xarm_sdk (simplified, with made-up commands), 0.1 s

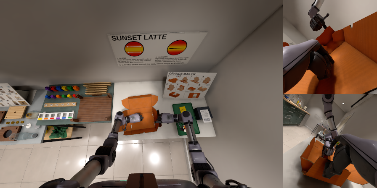R 297 -146 127, 2 49 -87, 2 87 49, 30, tips 16 15 108, 24 77 110, 5 44 74, -11 40 66, -27 37 60. L 331 -3 13, 16 -51 -84, -7 85 -53, 0, tips 21 -44 80, 20 -48 125, 5 -44 74, -11 -40 66, -27 -37 60. Base. Camera 217 -1 976, 36 -1 -93, -2 -100 0
right.set_servo_cartesian([297.4, -146.4, 127.5, 150.4, 0.3, 178.7])
right.set_gripper_position(266)
right.move_thumb(15.8, 15.2, 108.2)
right.move_index(23.7, 77.1, 109.5)
right.move_middle(5.0, 43.5, 74.2)
right.move_ring(-11.3, 39.8, 66.1)
right.move_little(-27.0, 37.5, 60.0)
left.set_servo_cartesian([331.2, -3.4, 13.4, -148.0, 5.7, -171.5])
left.set_gripper_position(0)
left.move_thumb(20.8, -44.1, 80.2)
left.move_index(20.4, -47.7, 124.8)
left.move_middle(5.0, -43.8, 74.4)
left.move_ring(-11.3, -39.9, 66.2)
left.move_little(-27.0, -37.4, 59.8)
base.move(0.0, 0.0, 0.0)

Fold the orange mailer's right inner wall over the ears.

right.set_servo_cartesian([292.0, -111.2, 135.5, 150.1, 0.1, 178.7])
right.set_gripper_position(265)
right.move_thumb(15.6, 15.7, 108.6)
right.move_index(23.8, 78.0, 110.1)
right.move_middle(5.0, 43.5, 74.6)
right.move_ring(-11.2, 39.8, 65.4)
right.move_little(-27.0, 37.7, 59.7)
left.set_servo_cartesian([324.0, -1.2, -1.0, -149.5, 5.9, -171.6])
left.move_thumb(20.8, -44.2, 80.2)
left.move_index(19.6, -32.0, 117.2)
left.move_middle(5.0, -43.5, 74.7)
left.move_ring(-11.2, -40.0, 66.5)
left.move_little(-26.9, -37.4, 59.7)
base.move(0.0, 0.1, 0.0)
